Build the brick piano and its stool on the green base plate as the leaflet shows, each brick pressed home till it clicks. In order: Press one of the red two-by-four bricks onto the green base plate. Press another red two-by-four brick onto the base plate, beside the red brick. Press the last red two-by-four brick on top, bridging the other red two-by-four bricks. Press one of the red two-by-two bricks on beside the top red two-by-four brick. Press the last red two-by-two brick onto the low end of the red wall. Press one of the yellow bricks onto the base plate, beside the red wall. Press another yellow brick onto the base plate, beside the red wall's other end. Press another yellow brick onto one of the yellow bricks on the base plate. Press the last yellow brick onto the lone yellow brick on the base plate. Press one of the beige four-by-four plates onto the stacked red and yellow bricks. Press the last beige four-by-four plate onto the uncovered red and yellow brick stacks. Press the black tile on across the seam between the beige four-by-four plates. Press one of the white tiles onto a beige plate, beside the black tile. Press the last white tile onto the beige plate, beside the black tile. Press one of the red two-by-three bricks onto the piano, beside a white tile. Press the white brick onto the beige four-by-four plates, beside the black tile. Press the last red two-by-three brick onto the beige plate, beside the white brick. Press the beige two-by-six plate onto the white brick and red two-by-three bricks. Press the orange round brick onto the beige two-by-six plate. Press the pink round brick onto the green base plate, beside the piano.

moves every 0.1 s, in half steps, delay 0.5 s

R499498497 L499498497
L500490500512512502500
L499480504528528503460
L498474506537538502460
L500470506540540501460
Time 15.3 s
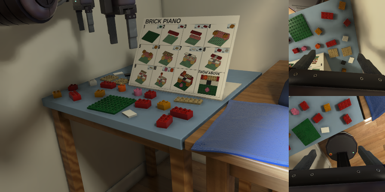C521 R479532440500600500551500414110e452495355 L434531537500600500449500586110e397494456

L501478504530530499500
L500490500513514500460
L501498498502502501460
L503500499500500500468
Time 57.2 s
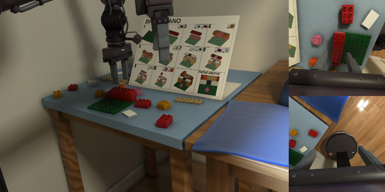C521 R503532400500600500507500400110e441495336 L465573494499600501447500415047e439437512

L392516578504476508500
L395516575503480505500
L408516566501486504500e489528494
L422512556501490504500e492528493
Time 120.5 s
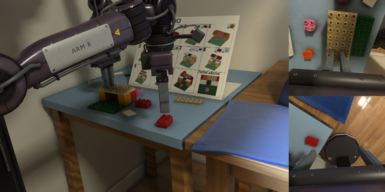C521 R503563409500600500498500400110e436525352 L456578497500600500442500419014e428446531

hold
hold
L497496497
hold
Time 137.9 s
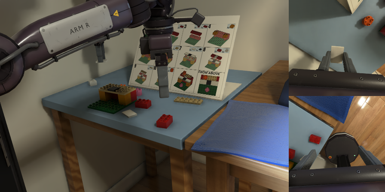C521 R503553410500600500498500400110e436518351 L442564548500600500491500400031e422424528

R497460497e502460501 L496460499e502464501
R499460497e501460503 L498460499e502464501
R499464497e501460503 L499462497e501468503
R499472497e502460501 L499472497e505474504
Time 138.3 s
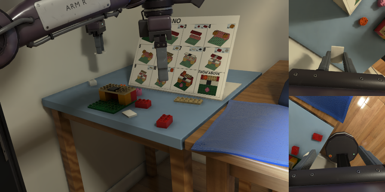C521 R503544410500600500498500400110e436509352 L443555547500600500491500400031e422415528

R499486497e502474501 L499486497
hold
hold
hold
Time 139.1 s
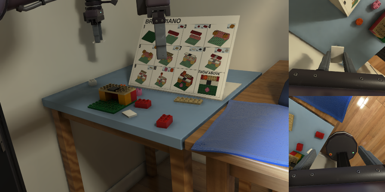C521 R503533410500600500498500400110e436495351 L443544547500600500491500400031e423403529

R503500491 B524469476
B525468475
B520475481
B510488491
hold
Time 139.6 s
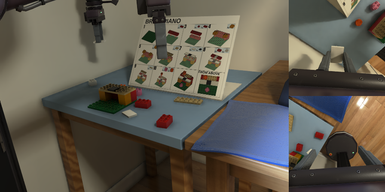C521 R504532408500600499497499400110e437495349 L445544546500600500490500400031e425402527

hold
hold
hold
hold
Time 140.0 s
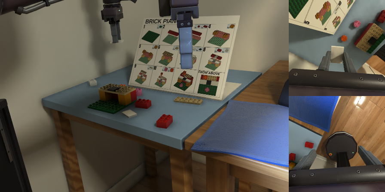C521 R516533385499600501490500400110e443495334 L466542527499600501483501401031e443402512

hold
hold
hold
hold
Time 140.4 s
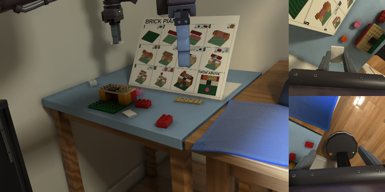C521 R513532389500600499491499400110e443495334 L464544531501600500483500401031e444402512

R496498501 L489516484500504500500
L484532459500510500500
L474552432500520500500
L465568415500532500500
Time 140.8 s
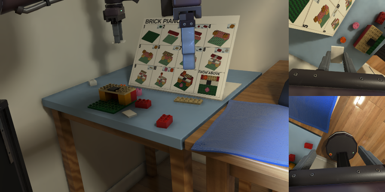C521 R515533386499600500490500400110e443495334 L466543528500600501483501401031e444402512

L461578407501540498500
L458580410501544498500
L463570420500536500500
L470558431500526500500
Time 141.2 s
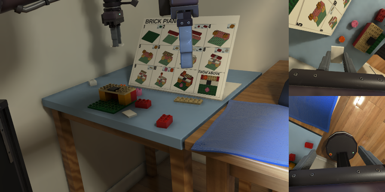C521 R514533387500600500490500400110e443495334 L464547525500600500480500402031e445405513

L479542449500516500500
L484526465500508500500
L491512482
hold
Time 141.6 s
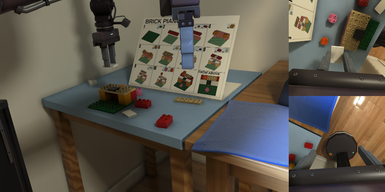C521 R515533387500600500490500400110e443495334 L456564506500600500453500412031e450419514

hold
hold
hold
hold
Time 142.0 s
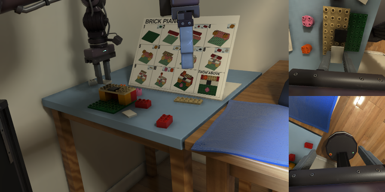C521 R515533387500600500490500400110e443495334 L451574495500600500441500419031e452430513

L501498498
hold
L499498497
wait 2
L501502496
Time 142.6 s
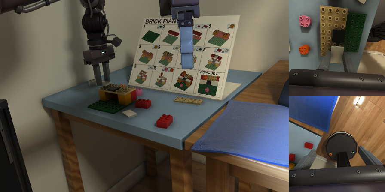C521 R515533387500600500490500400110e443495334 L451574494500600500441500419031e452431513

L504506495
L504510495
L502510494
L499508496
L498508499
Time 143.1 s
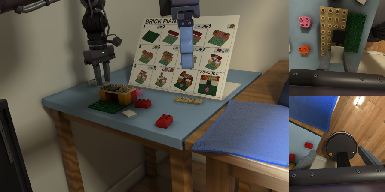C521 R515533387500600500490500400110e443495334 L451574494500600500441500419031e452431513

L498508499
L496510499
hold
hold
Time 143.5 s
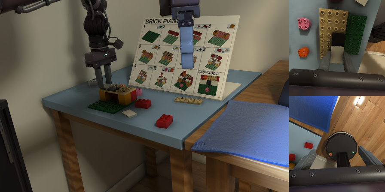C521 R515533387500600500490500400110e443495334 L452577493500600500441500419031e452433513

L496508499
L497504497
hold
hold
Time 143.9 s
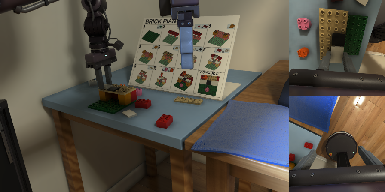C521 R515533386500600500490500400110e443495334 L452577493500600500441500419031e453434513

hold
L496496499
L497490497
L498490499
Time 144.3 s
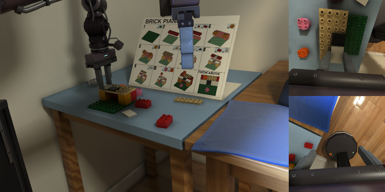C521 R515533387500600500490500400110e443495334 L452577493500600500441500419031e452434513

hold
hold
hold
hold
L499502497
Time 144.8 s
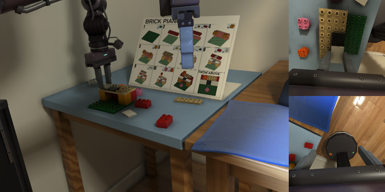C521 R515533387500600500490500400110e443495334 L452576493500600500441500419031e452433513

hold
L499502497
L498504499
L498508499
L497508497
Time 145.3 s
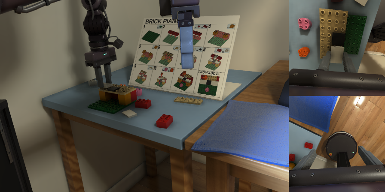C521 R515533387500600500490500400110e443495334 L452576493500600500441500419031e452433513

L497508497
hold
hold
L497504497
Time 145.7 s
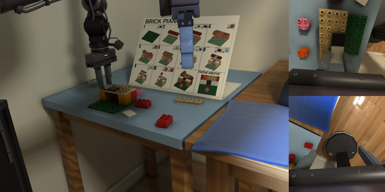C521 R515533387500600500490500400110e443495334 L452577493500600500441500419031e452434513

L497502497
R498498499
hold
hold
L497500497
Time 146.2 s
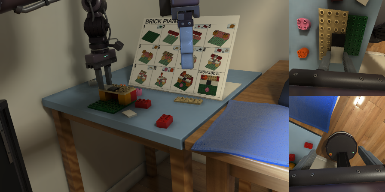C521 R515533387500600500490500400110e443495334 L452578493500600500441500419031e453434513

L497498497500500500510
L497498497500500500508
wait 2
L498496499
L498490499
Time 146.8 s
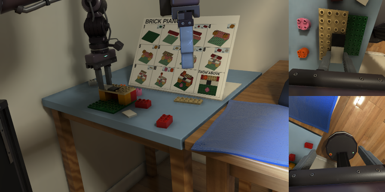C521 R515533387500600500490500400110e443495334 L452578493500600500441500419031e453434513

L499486497
L499488497
hold
hold
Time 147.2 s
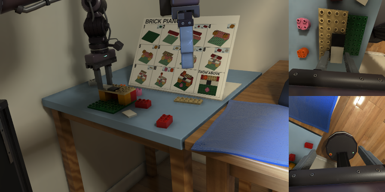C521 R515533387500600500490500400110e443495334 L452578493500600500441500419039e453434513

L498500499500500500475
hold
hold
hold
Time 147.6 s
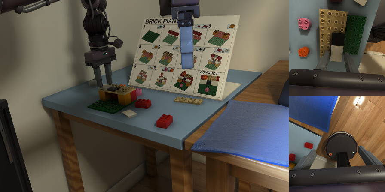C521 R515533387500600500490500400110e443495334 L452576493500600500441500419039e452432513

hold
hold
hold
L499502497
L500508500
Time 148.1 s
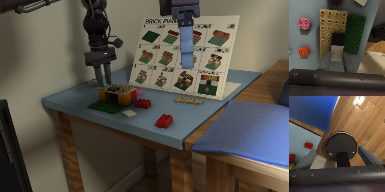C521 R515533387500600500490500400110e443495334 L452576493500600500441500419023e452432513

L500514500
L498518499
L498522499
L498524499
L498526499
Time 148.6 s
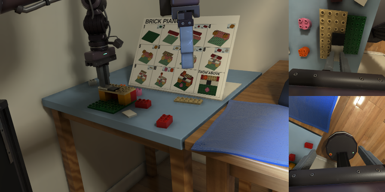C521 R515533387500600500490500400110e443495334 L452576493500600500441500419014e452433513

L498524499
L498516499
L498506499
L498498499
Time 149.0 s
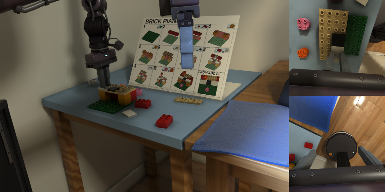C521 R515533386500600500490500400110e443495334 L452577493500600500441500419014e453434513

L498490499
hold
hold
hold
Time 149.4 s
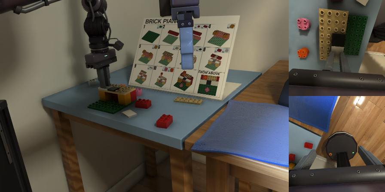C521 R515533387500600500490500400110e443495334 L452577493500600500441500419014e453434513

L499498497
L499496497
L506486487500502500500
L516478472500506500533
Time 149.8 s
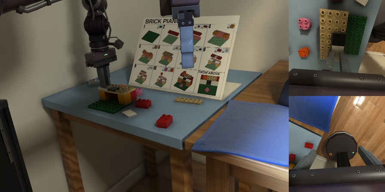C521 R515533387500600500490500400110e443495334 L452576494500600500441500419014e452433513

L537486439500514500500
L556498409500524500500
L565508393500534500500
L567514394500538500500
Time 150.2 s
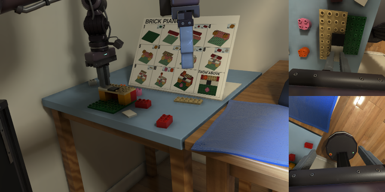C521 R515533387500600500490500400110e443495334 L452576493500600500441500419014e452433513

L559522406500532500500e539566473
L545530427501522498500e540562469
L526534454501512498500
L509532478500506500500
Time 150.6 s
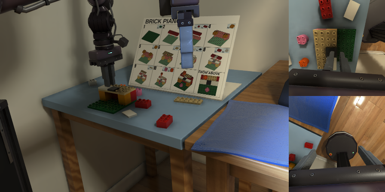C521 R515533387500600500490500400110e443495334 L460574481500600500433500426014e454434512

L502518494500504500500
L498504499
hold
hold
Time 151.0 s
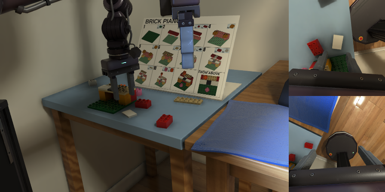C521 R515533387500600500490500400110e443495334 L474578461500600500417500444047e461448507

L499512497
L499526497
L498530499
L498526499
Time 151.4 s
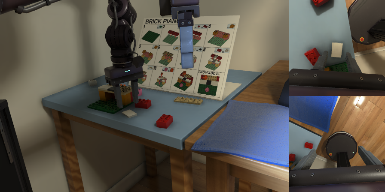C521 R515533387500600500490500400110e443495334 L475583458500600500415500447047e463452505

L498520499
L498514499500500500460
L498506499502500501460
L498500499500500500460
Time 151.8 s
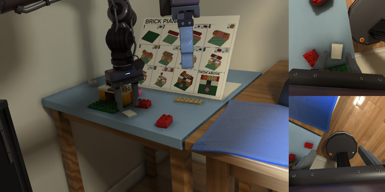C521 R515533387500600500490500400110e443495334 L475587458500600500416500446047e464456503

hold
hold
L496500499502500501460
hold
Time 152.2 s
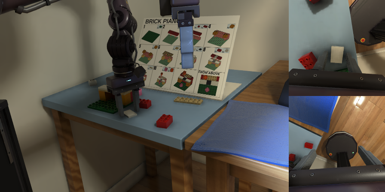C521 R515533387500600500490500400110e443495334 L475591458500600500416500446047e464458501

L499500497500500500500
L499496497
L498482499501498498500
L497462501501494498500
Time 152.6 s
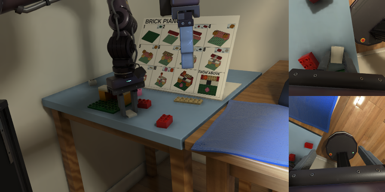C521 R515533387500600500490500400110e443495334 L475591458500600500416500446031e464458501

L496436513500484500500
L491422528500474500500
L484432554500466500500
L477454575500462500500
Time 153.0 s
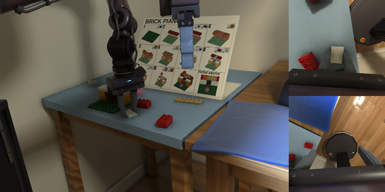C521 R515533387500600500490500400110e443495334 L475590458500600500416500446031e464458501

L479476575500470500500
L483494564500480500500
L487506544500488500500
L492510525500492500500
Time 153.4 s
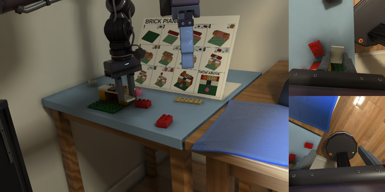C521 R515533387500600500490500400110e443495334 L474577463500600500424501435031e461448507

L494506511
hold
hold
hold
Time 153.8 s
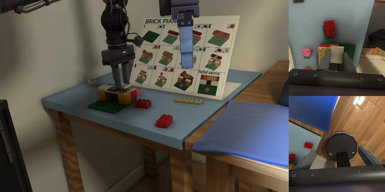C521 R515533387500600500490500400110e443495334 L470573479500600500439500421031e456436512

hold
L496504501
L493510502
L494512500
L494510500500502500500
L496508499
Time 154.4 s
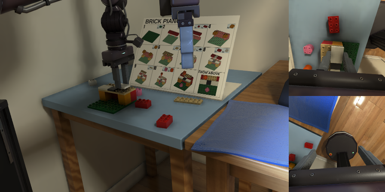C521 R515533387500600500490500400110e443495334 L470574481500600500441500419031e455436512

L498508499
L498508499
L498510499
hold
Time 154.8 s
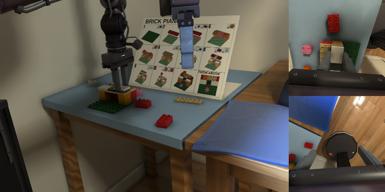C521 R515533387500600500490500400110e443495334 L469576481500600500441500419031e456437512

hold
L498504499
L496500499
hold
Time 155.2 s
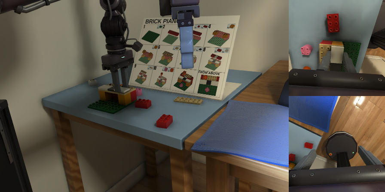C521 R515533387500600500490500400110e443495334 L469578481500600500440500420031e456439511

hold
hold
L498498499
L498496499500500500510
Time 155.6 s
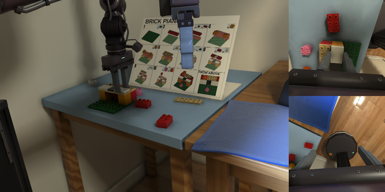C521 R515533387500600500490500400110e443495334 L469578481500600500440501420031e456439511

L499496497500500500508
hold
hold
hold
L498498499
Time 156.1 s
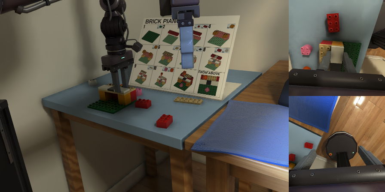C521 R515533387500600500490500400110e443495334 L469578482500600500440500420031e456439511

L498498499
L498492499
L498486499500500500475
L498488499
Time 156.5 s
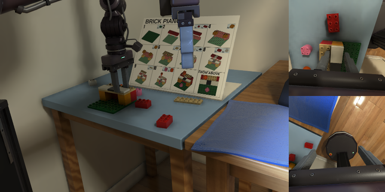C521 R515533387500600500490500400110e443495334 L469578481500600500440500420039e456439511

hold
hold
hold
L499502497
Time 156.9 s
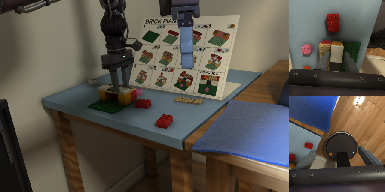C521 R515533387500600500490500400110e443495334 L469577481500600500440500420032e456438511

L499508497
L499514497
L498518499
L498520499
L498524499
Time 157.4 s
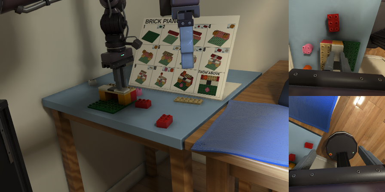C521 R515533387500600500490500400110e443495334 L469576482500600500440500420014e455437512

L498526499
L498524499
L498516499
L498506499
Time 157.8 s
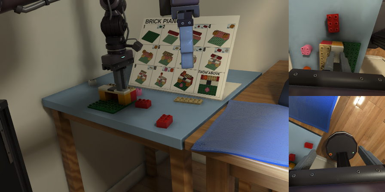C521 R515533387500600500490500400110e443495334 L469577481500600500440500420014e456439511

L498498499
L498492499
L496490499
hold
